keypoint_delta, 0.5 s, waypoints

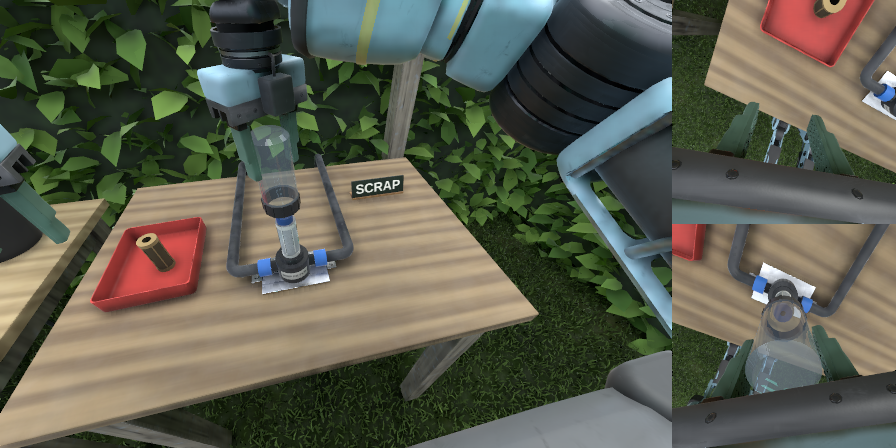R -90 181 317, 0 100 1, 65 -1 76, 58. L -356 205 187, 0 100 0, 89 0 46, 52. Base. Camera 451, 0 69 72, 100 0 0

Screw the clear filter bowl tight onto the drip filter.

R500561500515499499485500496 L500500500 B500500500
